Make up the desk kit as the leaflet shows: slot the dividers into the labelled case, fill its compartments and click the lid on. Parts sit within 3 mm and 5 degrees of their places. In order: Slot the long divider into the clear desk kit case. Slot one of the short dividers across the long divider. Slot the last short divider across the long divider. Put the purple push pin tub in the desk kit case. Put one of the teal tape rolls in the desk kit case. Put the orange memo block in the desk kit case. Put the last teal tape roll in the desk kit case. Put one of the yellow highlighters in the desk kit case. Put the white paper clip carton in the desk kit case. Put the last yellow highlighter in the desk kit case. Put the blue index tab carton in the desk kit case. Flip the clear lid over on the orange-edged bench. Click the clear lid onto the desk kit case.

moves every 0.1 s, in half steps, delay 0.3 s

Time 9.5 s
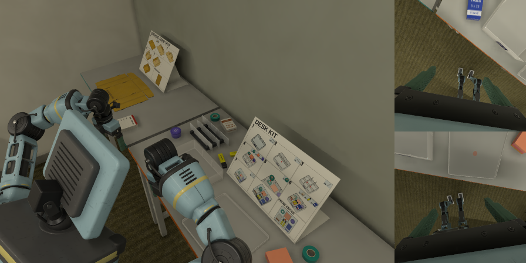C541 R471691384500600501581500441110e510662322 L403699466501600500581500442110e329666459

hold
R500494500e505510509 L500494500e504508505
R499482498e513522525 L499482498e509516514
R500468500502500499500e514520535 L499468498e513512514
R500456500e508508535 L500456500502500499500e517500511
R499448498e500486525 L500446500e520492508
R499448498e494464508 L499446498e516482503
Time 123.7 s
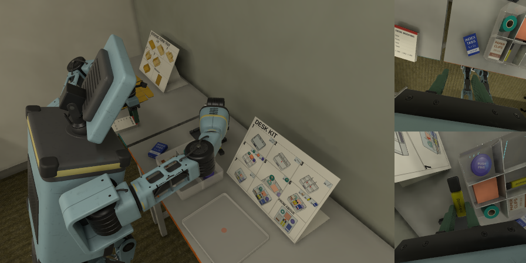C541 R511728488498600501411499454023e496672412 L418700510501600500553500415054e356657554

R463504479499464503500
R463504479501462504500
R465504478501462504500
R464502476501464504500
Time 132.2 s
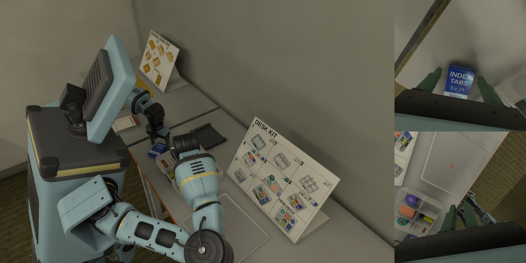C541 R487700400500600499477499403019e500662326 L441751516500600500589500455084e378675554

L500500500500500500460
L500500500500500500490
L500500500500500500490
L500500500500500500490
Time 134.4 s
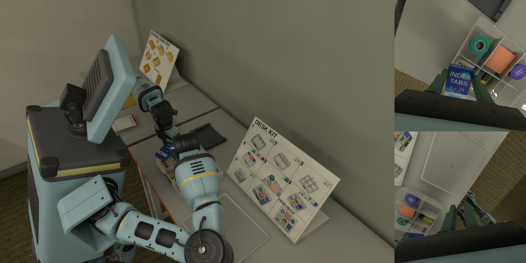C541 R487700400500600499477499403019e500662327 L460729488505600505576499435057e406663542

L559506414504522494500e563502425
L556504417504520494500
L543504434502516495500
L531502455501512496500
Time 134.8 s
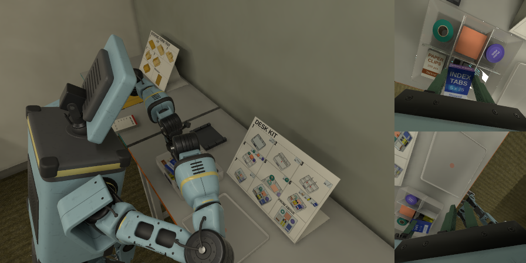C541 R487700400500600499477499403019e500662327 L474730468510599507563499422057e424663526

L516500480
L504500494
hold
hold
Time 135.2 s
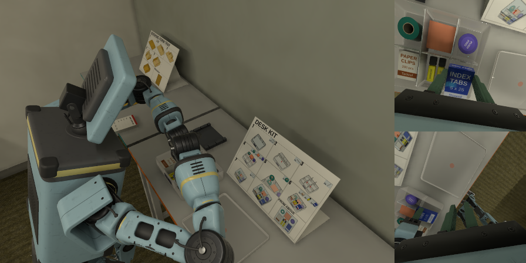C541 R487700400500600499477499403019e500662326 L484731453514599508553500415057e434664512

hold
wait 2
L496510499499500504500
L495520498500498506500
L497528499499498504500
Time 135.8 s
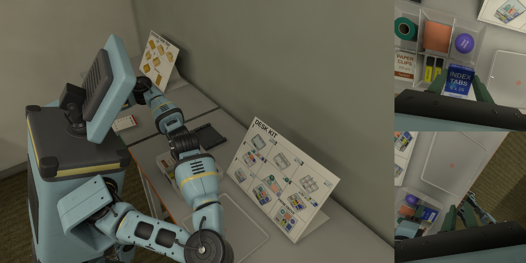C541 R487700400500600499477499403019e500662326 L484731452515599508552499415057e434664511

L498530501
L498532501
L500532500
L500530500
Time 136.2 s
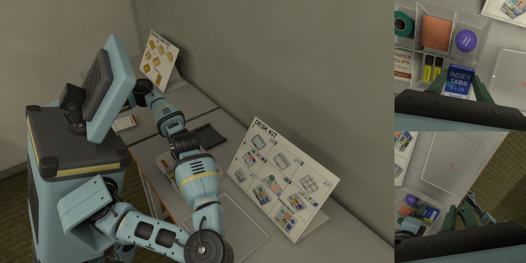C541 R487700400500600499477499403019e500662326 L484736452511599508553500415057e435667510

L500530500
L500528500
L500520500
L497510499
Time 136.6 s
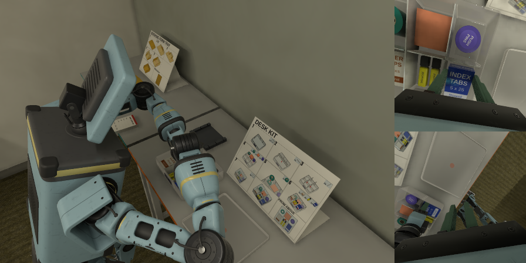C541 R487700400500600499477499403019e500662326 L483743452511599508553500415057e435671510

L497504499
hold
hold
L500500500500500500510
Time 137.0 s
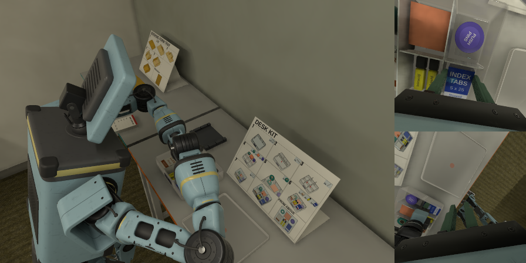C541 R487700400500600499477499403019e500662326 L483747452511599508553500415057e436673510

L500500500500500500506
hold
L500500500501500502492
hold
L502500499500500500500
